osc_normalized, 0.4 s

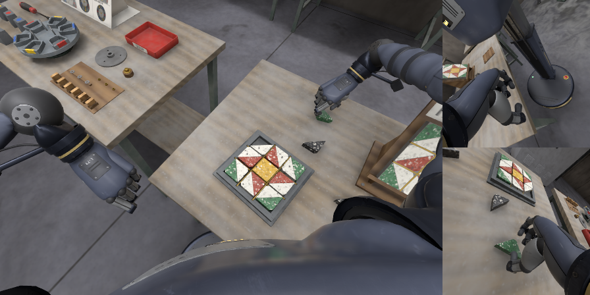R 471 -480 33, 0 1 -100, -20 98 1, 24, tips 16 19 106, 17 74 108, 6 43 74, -10 40 66, -21 39 60. L 284 163 167, 0 0 -100, 79 61 0, 22, tips 16 -21 106, 17 -73 107, 6 -44 74, -10 -40 66, -21 -39 59. Base. Camera 114 -16 611, 47 -12 -88, -24 -97 0

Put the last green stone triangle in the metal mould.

[0.000, -0.004, -0.010, 0.003, 0.008, 0.006, 0.49, 0.000, 0.000, 0.000, 0.000, 0.000, 0.000, 0.000, 0.000, 0.000, 0.000, 0.000, 0.000, 0.000, 0.000, 0.000, 0.000, 0.000, 0.000, 0.000, 0.000, 0.000, 0.54, 0.000, 0.000, 0.000, 0.000, 0.000, 0.000, 0.000, 0.000, 0.000, 0.000, 0.000, 0.000, 0.000, 0.000, 0.000, 0.000, 0.000, 0.000]
